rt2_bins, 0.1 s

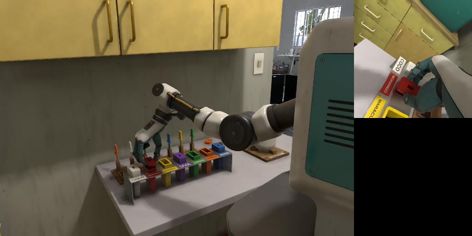R 612 -21 124, 0 1 -100, 18 98 1, 26, tips 16 25 124, 24 66 125, 7 66 125, -10 43 56, -22 41 51. Base. Camera -95 414 517, 75 -60 -28, -63 -77 -3

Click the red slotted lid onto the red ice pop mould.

0 130 128 128 130 128 128 226 128 128 128 128 128 128 128 128 128 128 128 128 128 128 128 128 128 128
